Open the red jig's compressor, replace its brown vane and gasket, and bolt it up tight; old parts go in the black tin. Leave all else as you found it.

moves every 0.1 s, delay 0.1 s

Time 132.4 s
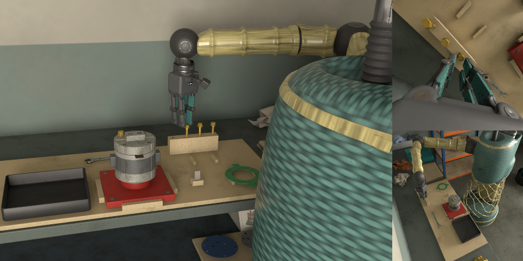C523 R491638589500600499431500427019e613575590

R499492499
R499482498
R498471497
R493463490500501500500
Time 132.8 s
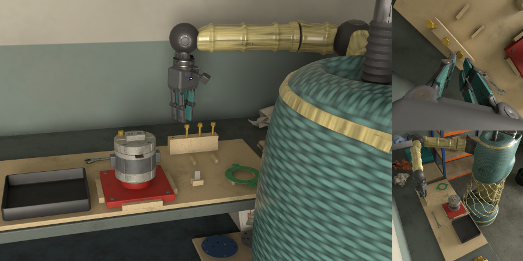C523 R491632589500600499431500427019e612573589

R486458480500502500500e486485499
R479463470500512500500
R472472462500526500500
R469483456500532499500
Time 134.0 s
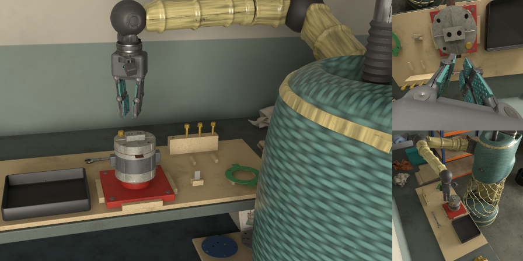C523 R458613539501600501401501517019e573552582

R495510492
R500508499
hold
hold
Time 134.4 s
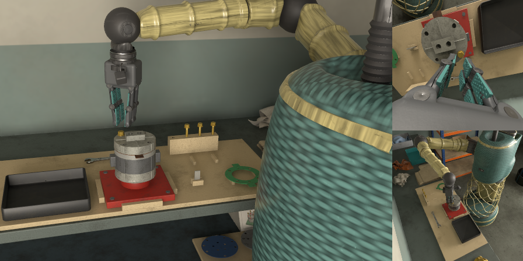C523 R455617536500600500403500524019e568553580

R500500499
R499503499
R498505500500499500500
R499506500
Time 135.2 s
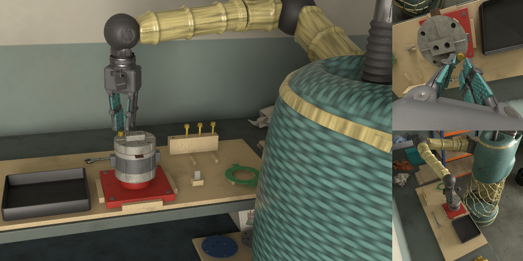C523 R455621535500600500403500523019e567554581

R500503500500500500488
R500501500
hold
hold
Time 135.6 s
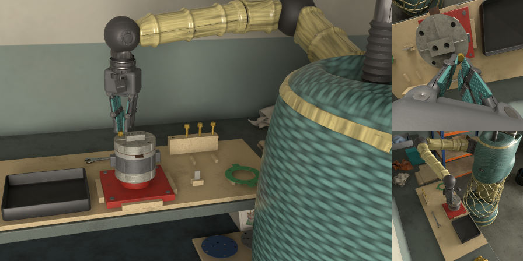C523 R455622535500600500403500523012e567555581

R499500500500498500500
R498500500500489500500
R495500500501478500500
R494500500501473500500
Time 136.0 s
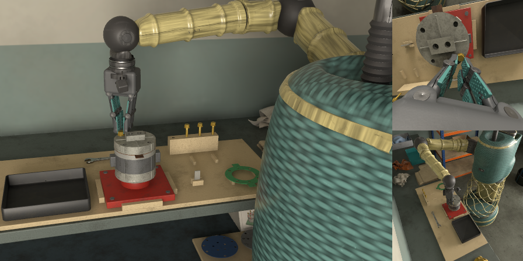C523 R454622535500600500401500511012e567555581

R495500500500475500500e497509502
R497500500500485500500
hold
R499500500500499501500
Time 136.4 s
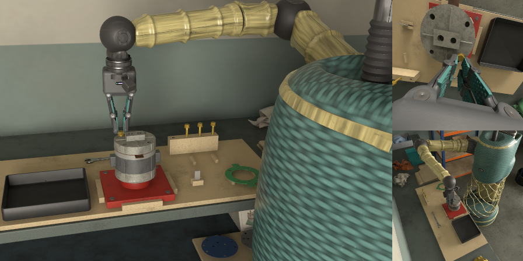C523 R453622535500600500402500482012e565558581

hold
hold
R496500499500479500500
R492500497501458500500
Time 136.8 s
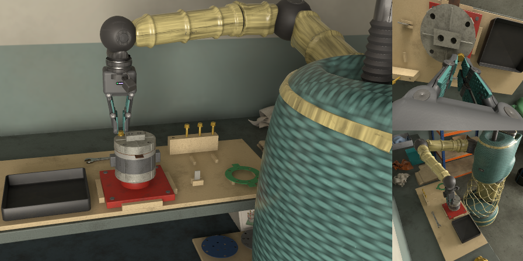C523 R453622535500600500403500477012e565558581

R491500495501451500500
R492500494500450501500e491512500
R493500492500448501500e493513501
R495500491500448501500e493510500
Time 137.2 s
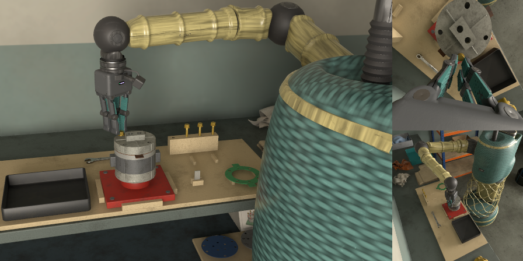C523 R449622533500600500445501416012e561562581

R497500490500449501500e494509500
R499500490500448501500e496511501
R500500494500472500510e499506501
R499500502499514500507
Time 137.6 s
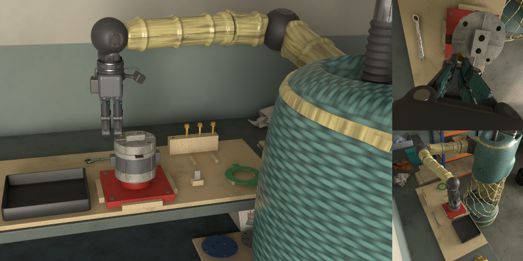C523 R449622529500600500517500401012e558566581

R500500507499542501500
R502499509500551501500
R504500509500552500500
R505500508499552500500e508493501
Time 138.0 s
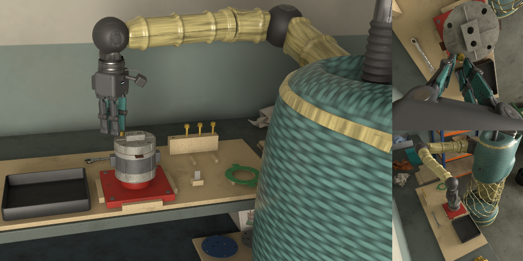C523 R449622532500600501458500409019e560563581

R507500507499551500500e508494501
R508499505500551500500e510492501
R509499503500552500500
R509500501499551500500
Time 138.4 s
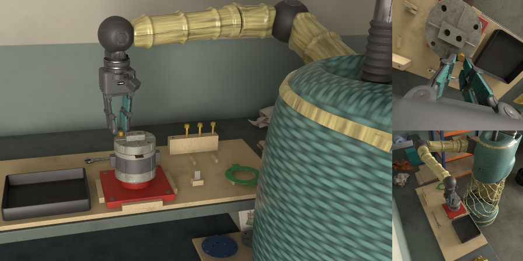C523 R452622535500600501406500466019e563559581

R509500500499550500500
R505500499500530500488
R498499499500491500500
R492500500500462500500e493511501
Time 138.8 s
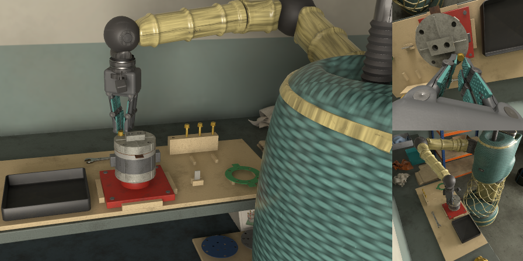C523 R455622535500600500402500518013e567555581

R490499499501451500500e490514501
R490499497501449500500
R491500496500449500500
R492499494500449501500
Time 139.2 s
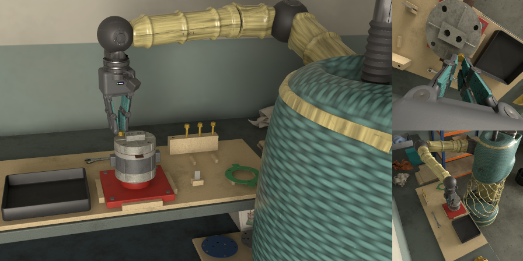C523 R451622535501600500415501447012e563559581

R493499493500448501500
R495499491500447501500e492511500
R496500490500448500500e494512501
R498500490500447500500e496510501
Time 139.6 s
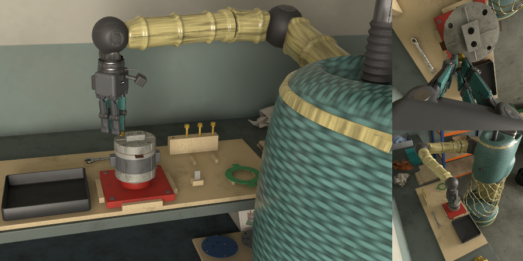C523 R449622531500600500478500402012e560563581

R500500491500454500510e497509501
R500500498500492500507
R499500506499532501500
R500499509499550501500
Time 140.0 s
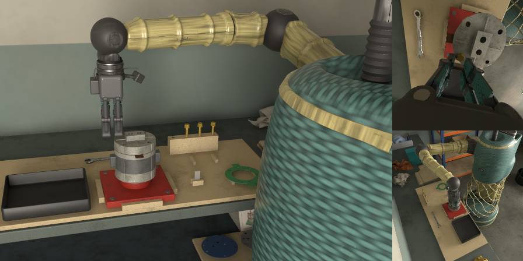C523 R448622529500600501512501401020e558566581

R503499509499554500500
R504500509499553500500e508493501
R505499508500552500500e508494501
R507500506500551500500e507492500
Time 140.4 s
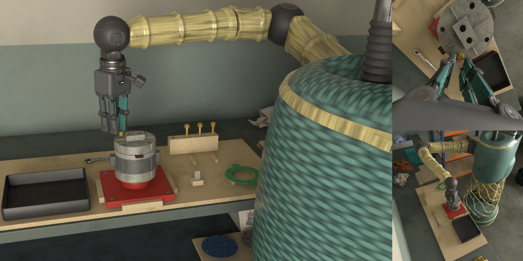C523 R449622534500600500437500422019e561562581

R508500504500551500500e508491500
R509499502499551500500
R509500501499550500500
R509500500500549500488
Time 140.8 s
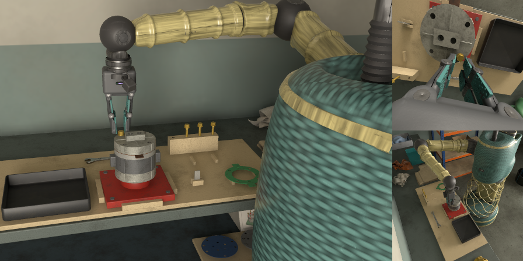C523 R453622535500600500401500489019e565558581

R504499499500523500500
R497499500500482500500
R491500500500457500500e492512501
R490500499501450500500e490514501
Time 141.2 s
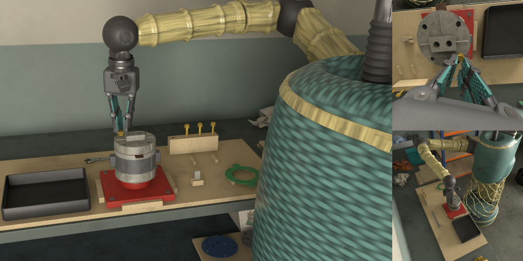C523 R454622535500600500400500498012e566556581

R490500497501449500500
R491500495500448500500
R492500494500448501500
R493500492500448501500
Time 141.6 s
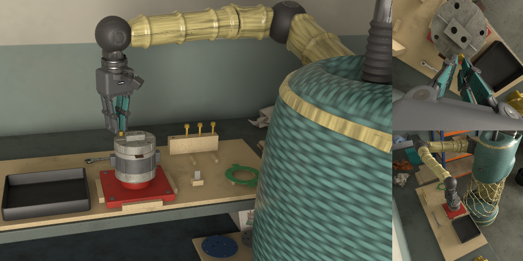C523 R450622534501600500431501428012e562561581

R495500491500449501500e494512501
R497500491500449500500e494513501
R499500490500449500500e496510501
R500500492500460501500e498508501
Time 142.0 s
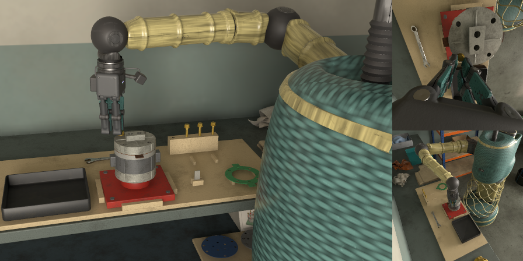C523 R449622530500600500502500400012e559565581

R500500496500481501500
hold
R499500500499500500500
hold
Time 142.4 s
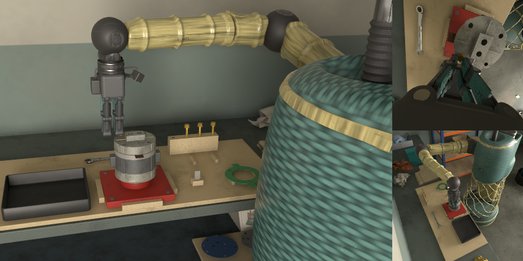C523 R449622528500600500528500404012e558567581

hold
R499500503500522500510
R499500508500544500507
R501500509500551500500
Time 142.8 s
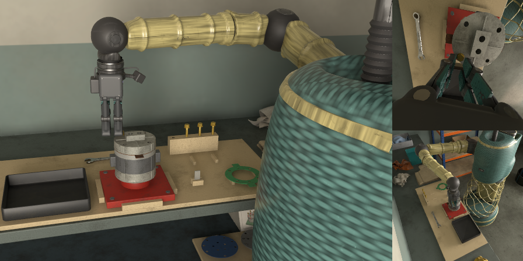C523 R448622530500600500506500400023e558566581

R504499509500552500500e508493501
R505499508500552501500
R505500507499551501500
R507500505499551500500
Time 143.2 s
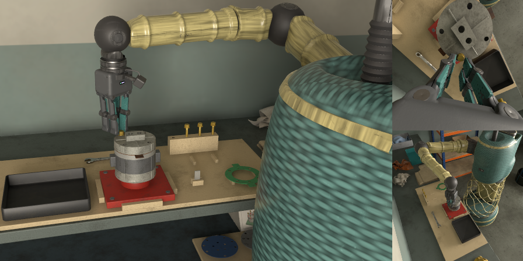C523 R450622534499600500433500426019e561562581

R508499504500551500500e508491500
R509499503500551500500e508492500
R510500501499551500500
R509500499499545500488
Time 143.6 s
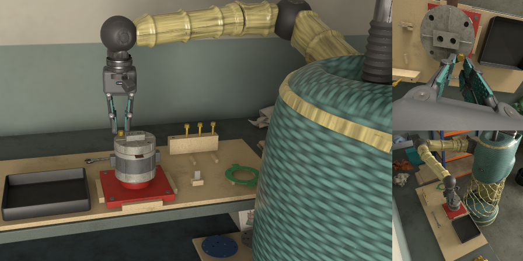C523 R454622535500600500400500494019e565558581

R502500499500511500500
R494500500500473500500
R491499500500454499500e491512501
R491499498501450500500e490513501
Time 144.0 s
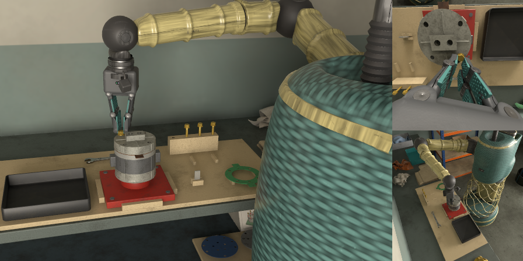C523 R453622535500600500400500493012e566556581

R491499496501449500500
R492499494500449500500
R493499493500449500500
R495499492500448501500e493511500
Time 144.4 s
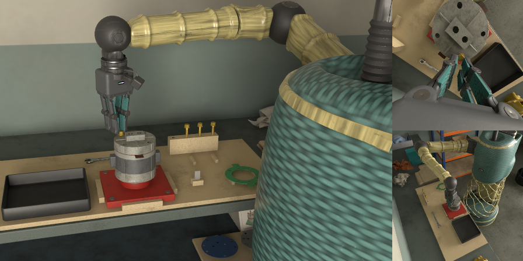C523 R450622534500600501434501425012e562561581

R497499490500447501500e495512501
R498499490500447500500e495511501
R500499490500447500500
R501499494500471500510
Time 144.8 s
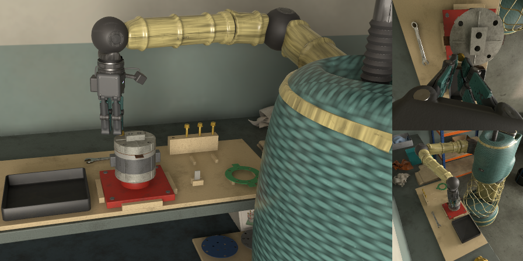C523 R448622529499600501509501400012e559565581

R500499502499515500507
R500499508499544500500
R501500510499553500500e505493500
R503501509499553500500e507495501
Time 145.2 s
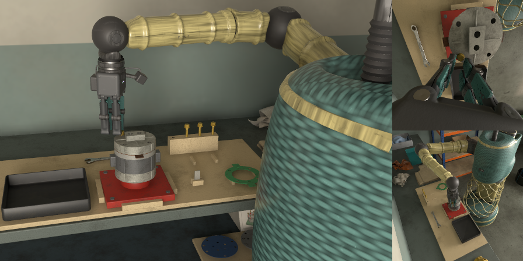C523 R449621531499600500482500402019e559564581

R505500508500552500500e507492500
R506499506500552500500e508490500
R508499504499551500500e509489500
R509500504499551500500e509490500
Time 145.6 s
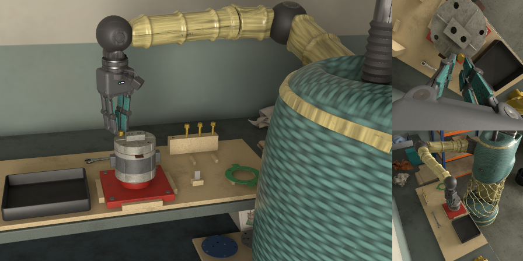C523 R451622534500600500417500444019e562561581

R509500503500550500500e509491500
R509500501500549500500e508492500
R507499499500540500488e508491500
R500499499500503500500
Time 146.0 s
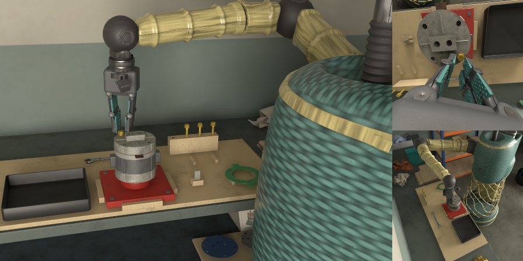C523 R455622536500600501401500515019e566557581

R493500500500467500500
R491500499500452500500
R491500497500448500500
R491500495500448500500e489513500
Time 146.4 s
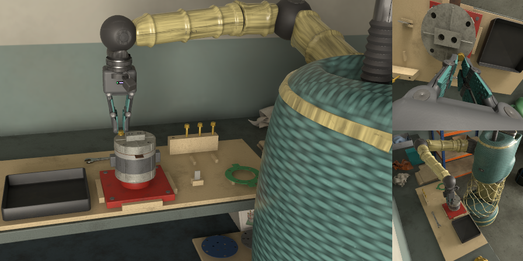C523 R452622535500600500405500470012e565558581

R492500493501448500500e490512500
R494500492501448500500e491511500
R496500491500448500500e492511500
R497500490500448500500e493510500
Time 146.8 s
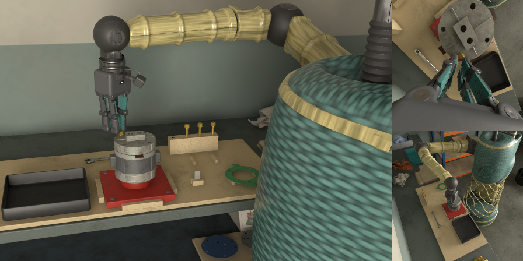C523 R449621533500600501454501411012e561562581

R499500490500448500500e496510501
R501500490500452500500
R502500494499471500500
R501500498499490500500
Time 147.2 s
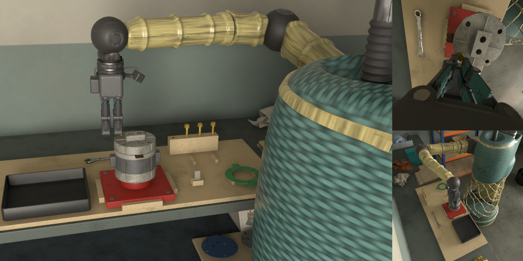C523 R448621529499600501525501403012e558566581

R501500499
hold
R501500500500504499510
R500500504500524499507
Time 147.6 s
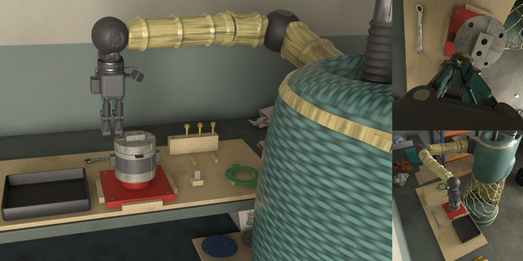C523 R449621528499600500528500404012e558567581

R499500508499544500500
R500499510499552501500e507494501
R503500510500552500500e507494501
R505500508500551500500e507491500
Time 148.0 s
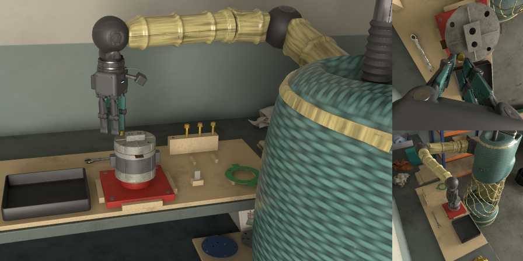C523 R449621532499600500465500406019e560564581

R505499506500551500500e507491500
R507499505499552500500
R509500504499552500500
R509499503500551500500
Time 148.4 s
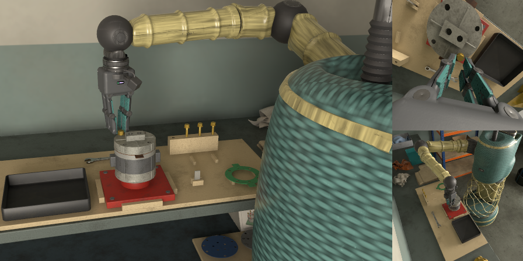C523 R451622535500600500409500459019e563560581

R509499501500550500500
R508499499500543500488e508493500
R502500499500508500500
R494500500500470500500
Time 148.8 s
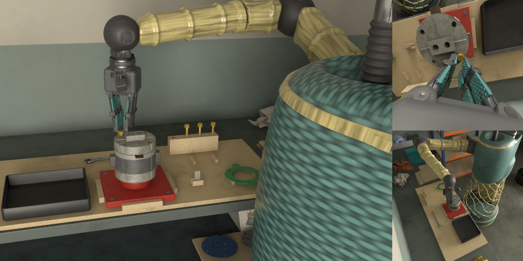C523 R455621535500600501402500522013e567555581

R491500499500453500500
R490500498500450500500
R491500496500449500500e489512500
R492500494501448500500e491513501
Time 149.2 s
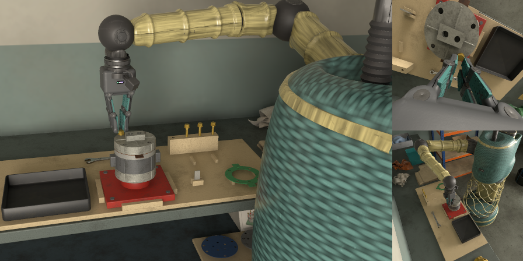C523 R451621535500600500411500455012e564559581

R493500493501448500500e491511500
R494500491500448500500e493509500
R496500490500447500500e493510500
R498500490500447500500
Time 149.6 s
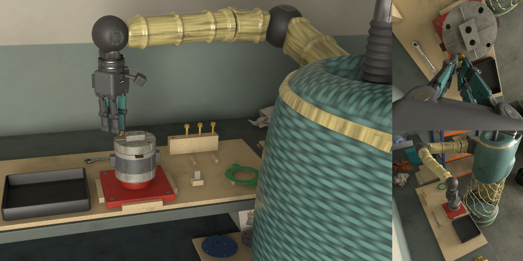C523 R449621532500600501471501404012e560563581

R500500490500448500510
R501500495499475500507
R500500503499519500500
R499500509499546501500e504495500
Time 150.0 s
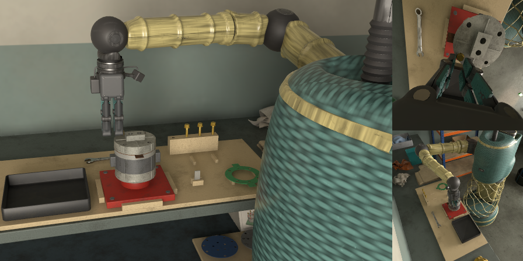C523 R449621529500600500519500402019e558566581

R501499509500553501500e506495501
R504500509500553500500
R505500508499552500500
R506500507499551500500
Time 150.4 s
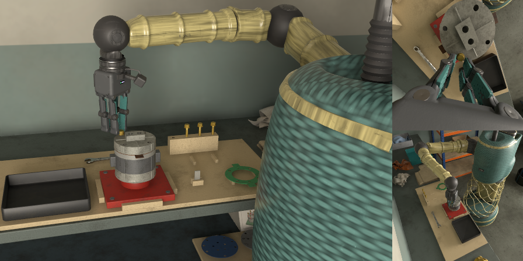C523 R449622533500600500443500418019e560563581

R508499505500551500500
R509499503500551500500e508492500
R509499502499550500500
R509501501499550500500
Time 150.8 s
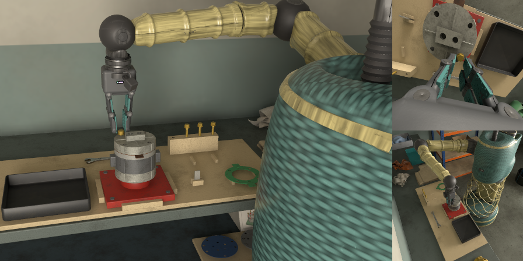C523 R453621535500600501402500481019e564559581

R507500499500537500488
R500499499500499500500
R492499500500465500500
R490499499500451500500e491512501
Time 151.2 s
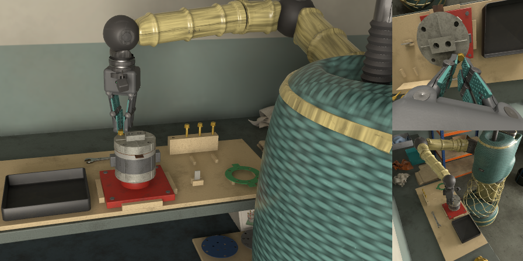C523 R454621536500600500400500506012e567556581

R490499497501448500500e490513501
R491499496501448500500e490512500
R492499494500448500500
R493499492500448501500
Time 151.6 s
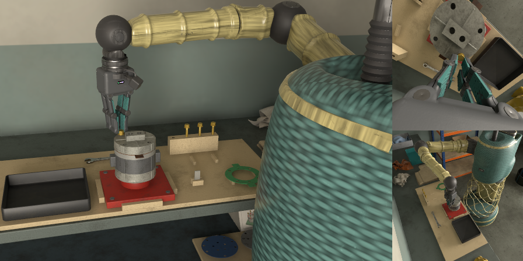C523 R450621534500600501425501434012e562561581

R495499491500449501500
R497499491500449500500
R499499490500449500500e495511501
R500499491500454500500e496511501
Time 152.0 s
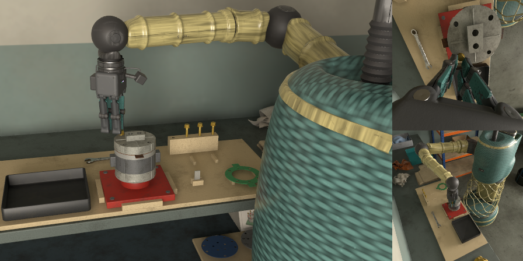C523 R448621530500600501495501400012e559564581

R501499495500473500500
R500499498499491500500
hold
hold
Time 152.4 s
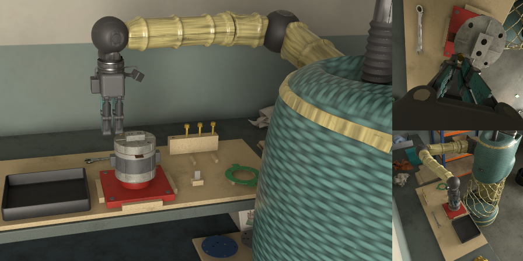C523 R449621528499600500529500404012e558567581

R499500504500522500510
R499500508500544500507
R501500509500551500500
R503499509500552500500e506495501
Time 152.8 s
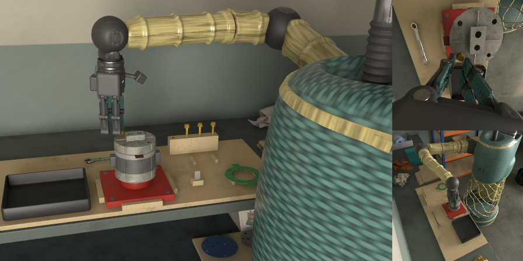C523 R448621531499600500486500401019e559565581

R505499508499552500500e507495501
R506500507499551500500e507491500
R507500506500551500500e508490500
R508500504500551500500e509490500
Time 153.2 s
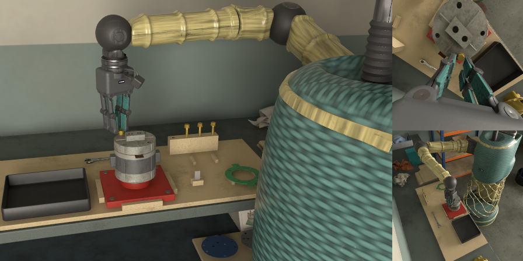C523 R450621534500600500420500440019e562561581

R509500502499551500500e510490500
R509499501499550500500e509490500
R508499499500545500488e509490500
R502500499500512500500e502498500
